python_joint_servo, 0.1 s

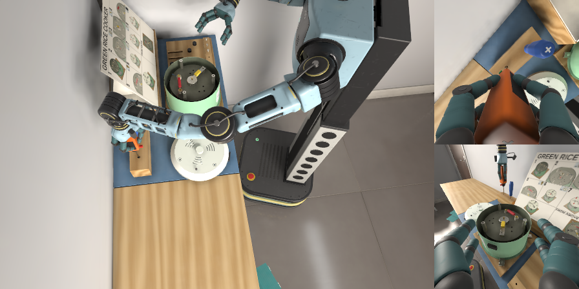R joints -12 28 2 114 88 -66 23, 428 -138 1030, 35 86 -38, 93 -37 0, 100, tips 19 -58 131, 19 58 131, -19 58 131, -19 -58 131. L joints 66 35 -61 46 66 -86 71, 601 361 989, 1 -1 -100, -44 -90 0, 17, tips 20 17 128, 19 -17 130, -19 -16 129, -19 17 129. Torso joints 837. Base. Camera 237 772 1971, 7 -42 -90, -98 -20 2
right.servo_j([-0.211, 0.487, 0.036, 1.994, 1.539, -1.149, 0.400])
right.gripper.move(0.100)
right.move_thumb(0.019, -0.058, 0.131)
right.move_index(0.019, 0.058, 0.131)
right.move_middle(-0.019, 0.058, 0.131)
right.move_ring(-0.019, -0.058, 0.131)
left.servo_j([1.148, 0.614, -1.063, 0.810, 1.159, -1.499, 1.235])
left.gripper.move(0.017)
left.move_thumb(0.020, 0.017, 0.128)
left.move_index(0.019, -0.017, 0.130)
left.move_middle(-0.019, -0.016, 0.129)
left.move_ring(-0.019, 0.017, 0.129)
torso.move(0.837)
base.move(0.000, 0.000, 0.000)

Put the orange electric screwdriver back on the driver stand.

right.servo_j([-0.212, 0.487, 0.037, 1.995, 1.540, -1.149, 0.399])
right.move_thumb(0.019, -0.057, 0.131)
right.move_index(0.019, 0.057, 0.131)
right.move_ring(-0.019, -0.057, 0.131)
left.servo_j([1.113, 0.566, -1.066, 0.716, 1.145, -1.424, 1.195])
left.gripper.move(0.003)
left.move_thumb(0.019, -0.016, 0.107)
left.move_index(0.019, 0.031, 0.086)
left.move_middle(-0.019, 0.031, 0.086)
left.move_ring(-0.019, -0.031, 0.085)
